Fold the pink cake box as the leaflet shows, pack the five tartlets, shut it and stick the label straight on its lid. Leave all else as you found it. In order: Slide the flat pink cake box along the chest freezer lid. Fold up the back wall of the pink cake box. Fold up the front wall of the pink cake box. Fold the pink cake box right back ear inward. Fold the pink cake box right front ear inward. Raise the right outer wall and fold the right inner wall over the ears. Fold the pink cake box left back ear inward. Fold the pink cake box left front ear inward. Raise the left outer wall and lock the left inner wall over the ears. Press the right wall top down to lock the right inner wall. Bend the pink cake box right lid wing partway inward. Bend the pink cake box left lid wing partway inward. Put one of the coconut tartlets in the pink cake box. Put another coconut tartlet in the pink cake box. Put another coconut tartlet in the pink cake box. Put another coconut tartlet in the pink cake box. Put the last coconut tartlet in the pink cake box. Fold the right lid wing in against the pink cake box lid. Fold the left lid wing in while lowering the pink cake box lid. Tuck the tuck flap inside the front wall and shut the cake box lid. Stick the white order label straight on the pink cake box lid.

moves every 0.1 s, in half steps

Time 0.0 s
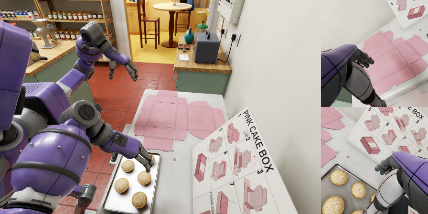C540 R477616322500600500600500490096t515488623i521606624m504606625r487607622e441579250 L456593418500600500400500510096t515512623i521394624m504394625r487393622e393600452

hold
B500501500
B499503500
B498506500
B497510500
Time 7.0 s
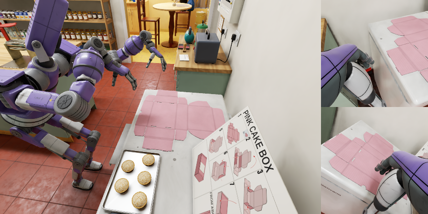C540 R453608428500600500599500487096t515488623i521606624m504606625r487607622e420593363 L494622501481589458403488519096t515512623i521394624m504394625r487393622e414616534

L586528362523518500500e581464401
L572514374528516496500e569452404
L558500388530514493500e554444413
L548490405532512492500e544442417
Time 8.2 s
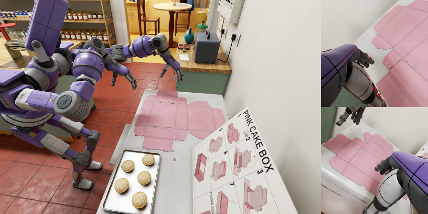C540 R453608428500600500599500487096t515488623i521606624m504606625r487607622e420593363 L516619464487599504406486530096t515512623i521394624m504394625r487393622e435593496

hold
hold
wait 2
R506498499
R518494493502498501500
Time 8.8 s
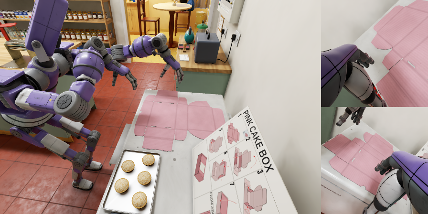C540 R454608428500600500599500487096t515488623i521606624m504606625r487607622e420593363 L516619464487599504406486530096t515512623i521394624m504394625r487393622e435593496

R535488487e500504500
R554482476502496504500e500508497
R571480467504496505500e500506500
R582480452505496504500e498506493
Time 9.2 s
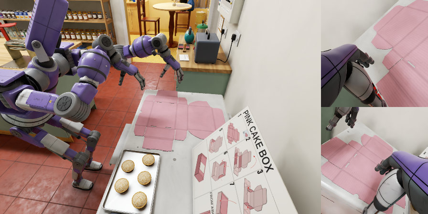C540 R466604422496600502599504490096t515488623i521606624m504606625r487607622e420594363 L516619464487599504406486530096t515512623i521394624m504394625r487393622e435593496

R590482436503494502500e496508489
R595488417503492502500e497510490
R596498402502492501500e495508486
R591510388500494503500e497508490
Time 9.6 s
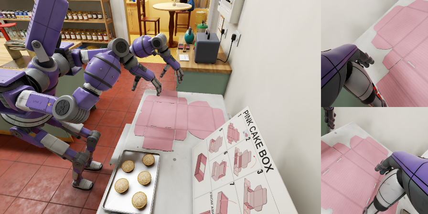C540 R486603404493600504600507496096t515488623i521606624m504606625r487607622e419595361 L516619464487599504406486530096t515512623i521394624m504394625r487393622e435593496

R582522381498494503500e496506489
R568534379498494503500e496510489
R554542380498494503500e496512489
R541550388496494505500e496508489
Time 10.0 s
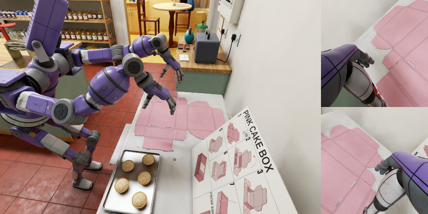C540 R499610379489599503599511500096t515488623i521606624m504606625r487607622e419596359 L516619464487599504406486530096t515512623i521394624m504394625r487393622e435594496

R526548404495494504500e497508490
R517544419495494504500e496508492
R510536442498494503500e496508495
R505524464
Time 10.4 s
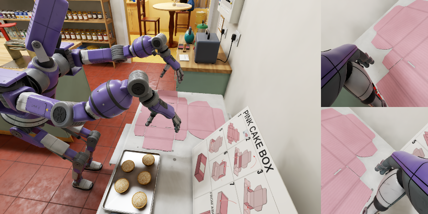C540 R502618364486599500599514504096t515488623i521606624m504606625r487607622e418597358 L516619464487599504406486530096t515512623i521394624m504394625r487393622e435593496

R501512486497500500500
hold
hold
hold
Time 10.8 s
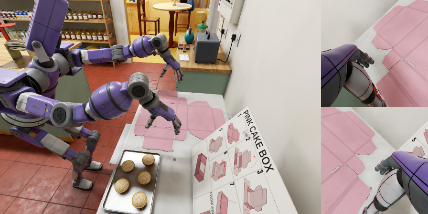C540 R502619363486599499599514504096t515488623i521606624m504606625r487607622e418598358 L516619464487599504406486530096t515512623i521394624m504394625r487393622e435593496

R509534502 L507536501
R516572502 L515574504
R516594502502498501500 L516596505
R510594503 L512594504
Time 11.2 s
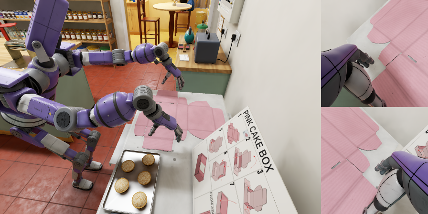C540 R505634363486599500599514505096t515488623i521606624m504606625r487607622e418604358 L518634465486599504406486530096t515512623i521394624m504394625r487393622e435600496

R502574504 L500576503
R495550504 L493552502
R483522502 L483524502
R468508503 L470508502e488516541
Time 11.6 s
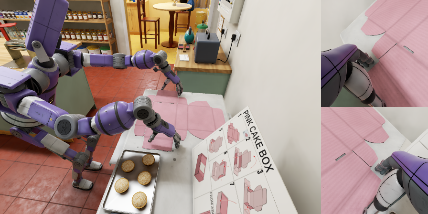C540 R503643364486599500599514505096t515488623i521606624m504607625r487607622e416612357 L516643465487599504406487530096t515512623i521394624m504393625r487393622e434607499

R448502505500502500500 L455502506502502501500e482520552
R434502507500504500500 L444502507e479522557
R424502510502504501500 L438502508499504502500
R420502509500504503500 L434502507499504502500
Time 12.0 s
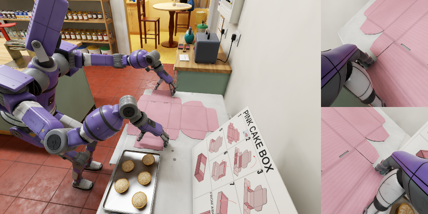C540 R489643366487599500599513502096t515488623i521606624m504607625r487607622e407622347 L505643467488599505406487532096t515512623i521394624m504392625r487393622e429612511

R419502510500504503500 L433502509500504503500m500502501
R420500509500506503500m500499500 L434500507500504503500
R423500509e457520464 L438502508500506503500
R433500509500504503500e463514469 L445502506
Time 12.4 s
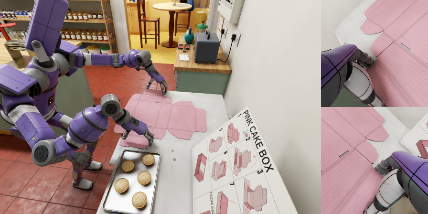C540 R472643368487599500599513499096t515488623i521606624m504607625r487607622e398628339 L491643468488599505407487535096t515512623i521394624m504393625r487393622e423616522

R460502507i500499500 L466502504m500503500
R485502503
Li500501500m501503500
hold
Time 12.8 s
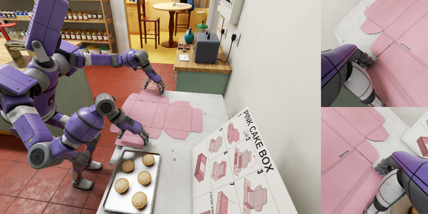C540 R469643368487599500599513498096t515488623i521606624m504606625r487607622e395629337 L488643469488599505407487535096t515512623i521394624m504394625r487393622e421616524

R502496501 L503496500499500502500t500498501i500503501m500504500r500503500
R506476515498494496500 L517472498493500499500t500492501i500508501m500509500r500508500
R507456536491488488500 L535446497485496496500t500488501i500513501m500512500r500512500
R497460573480480477500 L558450494468490493500t500487501i500513500m500512500r500512500
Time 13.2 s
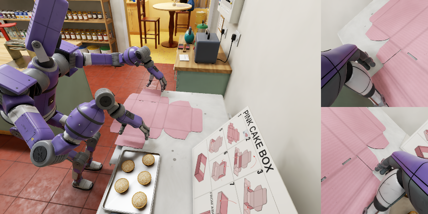C540 R470638371490599497599510502096t515488623i521605624m504606625r487607622e397628338 L492638468488599500407489535088t515506624i521403625m504403625r488401622e423615523

R484478609472470468500 L576468493449486488500i500511500m500511500r500512500
R478492627470464464500 L585486495439484484500i500505500m500505500r500505500
R475494627470464464500 L585488495439482484500t500497498i500503500m500504500r500505500
R475494627468464463500 L585490492437482484500t500501500i500504500
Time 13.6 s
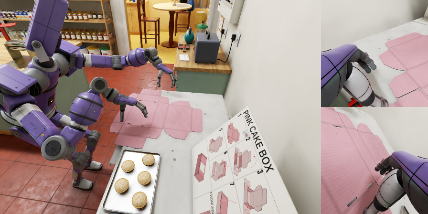C540 R466635398522594474595486529096t515488623i521605624m504606625r487607622e402630345 L511632465501590456403512522067t515495625i521413625m504413625r488412622e423619520

R477496621468466463500 L583494488438482485500t500489501i500509500m500506500
R481518599472472468500e518510539 L577512479438484492500t500497500i500501500m500501500
R486538567476482476500 L567528466439490501500t500492500i500503500m500502500
R493544532482492484500 L551546456443494509500t500502499i500495500m500498500
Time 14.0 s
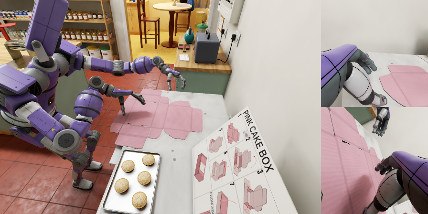C540 R464639417547580462583474549096t515488623i521605624m504606625r487607622e406633354 L526633458508562422402521506057t515489625i521418625m504416625r488414622e426624509

R497540513489498491500 L538552451451498515500
R502532501495502496500 L518534466471500511500
R500528500497502498500 L507512485
R500518500
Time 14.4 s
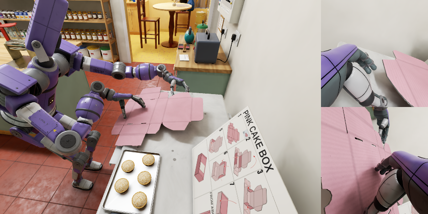C540 R464644417549577459583474549096t514488623i521605624m504606625r487607622e404636355 L530639452505547412401516503062t515492624i521414625m504415625r488414622e430623498

hold
R501502498t502500500
hold
L498502496
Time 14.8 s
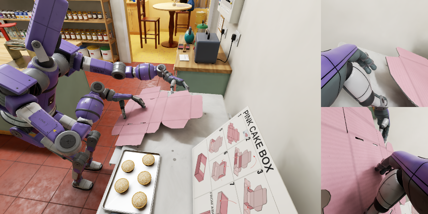C540 R464645417549577458583474549096t514487623i521605624m504606625r487607622e404637355 L530639452505547412401516503063t515492624i521414625m504415625r488414622e430623498

L494502472499502502500
Rt502501501 L490502447498506503500
Ri500501500 L490500431496506505500
R501502498498500499500t503502501 L490500434496506505500
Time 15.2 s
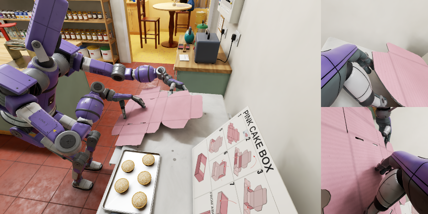C540 R464645417549577458583474549096t514487623i521606624m504606625r487607622e404637355 L527639441501546411401513506063t515492624i521414625m504415625r488414622e430625494

R502502501492502504500 L494502462
R502502504486504512500 L498500486
R504502505481504515500i501499500
R505504504478502516500 L498496499
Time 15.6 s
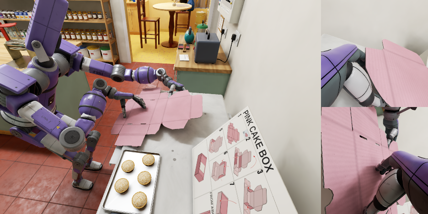C540 R464645417543575449585485550096t516489623i520607624m504606625r487607622e407635359 L527639438500545411401513507063t515492624i521414625m504415625r488414622e430625492

R506506502479502514500t501500500 L487474497494500501500
R504508501482502514500t499499499i503498500 L472450494489502501500e484522541
R503510500484502508500i504496501e515486514 L455442496489504504500e478526551
R501514498485500503500i504493502 L442448496491508505500t504503500e475526552
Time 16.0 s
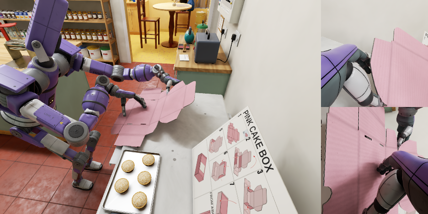C540 R464644418540570441586494551096t516488623i516606623m504606625r487607622e411632364 L520629437498540408401512507058t511488624i521414625m504415625r488414622e427629499

R501514496489500501500t499499500i505492503 L433462499494508505500t506505500e470528552
Ri506490504 L425474503496508505500t507507500
R501512496i506489504 L420490506500510503500t507507500
R501512496497502508500i507489503 L420504506506510499500t507508500
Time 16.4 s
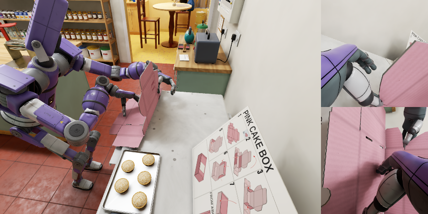C540 R464644418542568439586493551096t515487623i516601625m504606625r487607622e411631364 L504625439492539408401511513058t513487624i521414625m504415625r488414622e420635510

R501514496i508490503 L422516506512508494500t507509500
Ri508491502 L431522505515508491500t508510500
Ri508492502 L456518501510506493500t508511500
Ri506495501 L483510502
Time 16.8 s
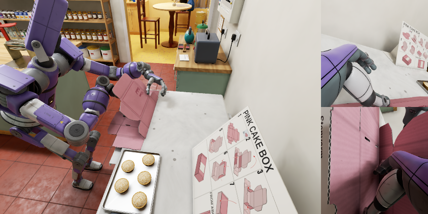C540 R464644418540568439586495551096t515487623i521595627m504606625r487607622e411631364 L493629439490546412403515519065t520494624i521414625m504415625r488414622e412639518

Lt500506500
Ri506496501 Lt498504500
Lt497503500
Ri505498501 Lt496502500
Ri505499500 L507500501499500502500t495502500
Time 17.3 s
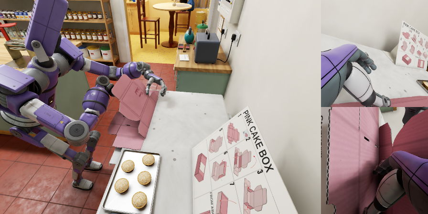C540 R464644418540568439586494550096t515488623i522594627m504606625r488607622e411631364 L493629440490546412403514519066t520495625i521414625m504415625r488414622e412639519

Ri505500500 L536490500492496507500t494501500
Ri505502499 L566480500486494512500t494500499
L585482510487492510500t495499499
L591492530492492504500
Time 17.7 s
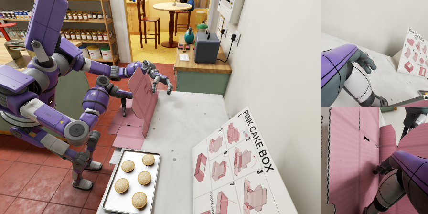C540 R464644418540568439586495550096t515488623i522595627m504606625r488607622e411631364 L504625440490539408401509514065t514495624i521414625m504415625r488414622e419636512

Ri504503499 L589504558498492499500t498499500
R502508497499498507500i504502500 L574512580504492495500t500499500
R509490485507484520500 L537510587517498491500t502498500
R516474469517466533500 L493506575534504486500
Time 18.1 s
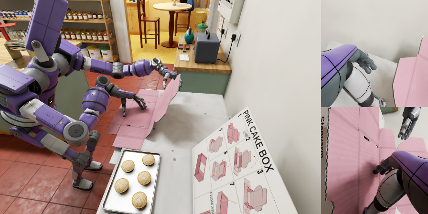C540 R464644417540569440585496552096t515488623i521596626m504606625r488607622e411630362 L518627452495540408401511511064t513494624i521414625m504415625r488414622e425628508

R523476460522456540500 L447500542549510479500
R527486458525452542500i498506498 L415496508558514477500
R530494458525452542500i496508498 L397496486562512475500e455494581
R534496456527452541500i496507498 L389498470559508472500
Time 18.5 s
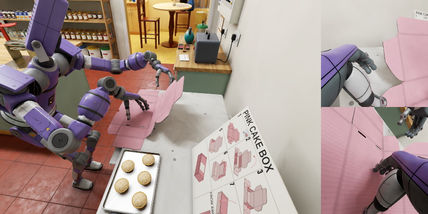C540 R469641410532588464564508576096t515488623i524600626m504606625r488607622e406626349 L506628460497571429405520523063t514492624i521414625m504415625r488414622e417627524

R535496458527452541500 L386504448550498468500
R535498461528454539500 L386506425542488465500
R528506471523462533500 L390510410535482461500
R521516479516470528500 L391510403530480458500
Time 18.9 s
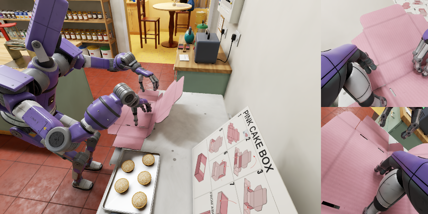C540 R476641402510599492530505595096t515488623i521603625m504606625r488607622e409621349 L480630447524590462410535527063t514492624i521414625m504415625r488414622e411629530

R513526487507482520500 L392508404524480456500
R506532495502494514500 L392510407519484456500
R501526498501498508500 L390514410509494459500
L390520417501504460500
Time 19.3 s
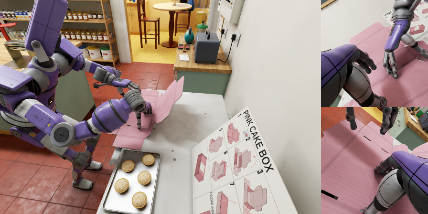C540 R477644401501600499521501598096t515488623i521603625m504606624r488607622e411620353 L458632428554581478422559524063t514492624i521414625m504415625r488414622e414642513

Ri500503499m500501502 L403520430497508465500e473558446
Ri500504499 L417518444495510471500e472544461
L450512464496508482500e480528477
Rm500501502 L481506485e492512491
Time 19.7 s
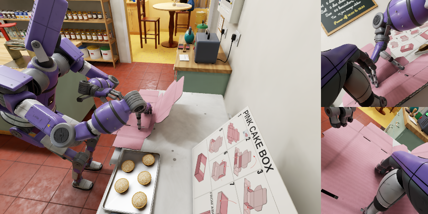C540 R477644401501600500521500598096t515488623i521606624m504606624r488607622e411620353 L441635416569567472438574526063t514492624i521414625m504415625r488414622e408652504

Ri500499500 Le500500497
Ri500499500
Rm500502502
hold
L504502501
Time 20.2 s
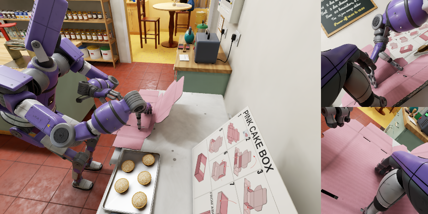C540 R477644401501600500521499598096t515488623i521605624m504605625r488607622e411620353 L441635416569567472438574526063t514492624i521414625m504415625r488414622e408652504

Rm500503501 L507502501
hold
hold
hold
L498524493500498500500
